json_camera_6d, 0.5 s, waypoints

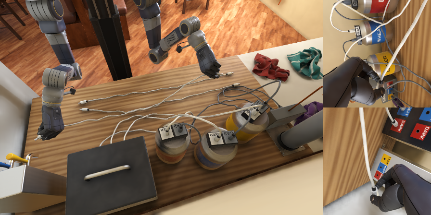R -473 110 637, -76 63 18, 63 77 -3, 2, tips 15 35 124, 16 60 125, 6 45 63, -10 42 56, -22 42 51. L 251 -155 732, 78 40 48, 17 -87 45, 4, tips 16 -33 124, 17 -60 126, 6 -45 62, -10 -43 56, -22 -42 51. Base. Camera 736, 0 -52 -85
{"right": {"position": [-0.473, 0.110, 0.637], "rotation": [0.158, -0.085, 0.984, 0.632, 0.774, -0.034], "gripper": 0.002, "thumb": [0.015, 0.035, 0.124], "index": [0.016, 0.060, 0.125], "middle": [0.006, 0.045, 0.063], "ring": [-0.010, 0.042, 0.056], "little": [-0.022, 0.042, 0.051]}, "left": {"position": [0.251, -0.155, 0.732], "rotation": [-0.602, 0.273, 0.751, 0.172, -0.874, 0.455], "gripper": 0.004, "thumb": [0.016, -0.033, 0.124], "index": [0.017, -0.060, 0.126], "middle": [0.006, -0.045, 0.062], "ring": [-0.010, -0.043, 0.056], "little": [-0.022, -0.042, 0.051]}, "base": [0.000, 0.000, 0.000]}

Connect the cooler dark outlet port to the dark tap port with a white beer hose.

{"right": {"position": [-0.470, 0.162, 0.613], "rotation": [-0.167, -0.193, 0.967, 0.761, 0.598, 0.251], "gripper": 0.000, "thumb": [0.019, 0.065, 0.111], "index": [0.021, 0.031, 0.111], "middle": [0.006, 0.044, 0.063], "ring": [-0.011, 0.043, 0.056], "little": [-0.021, 0.041, 0.051]}, "left": {"position": [0.153, -0.123, 0.668], "rotation": [-0.539, 0.142, 0.830, 0.371, -0.845, 0.385], "gripper": 0.000, "thumb": [0.018, -0.048, 0.120], "index": [0.018, -0.044, 0.120], "middle": [0.006, -0.045, 0.062], "ring": [-0.010, -0.044, 0.055], "little": [-0.022, -0.042, 0.051]}, "base": [0.000, 0.000, 0.000]}
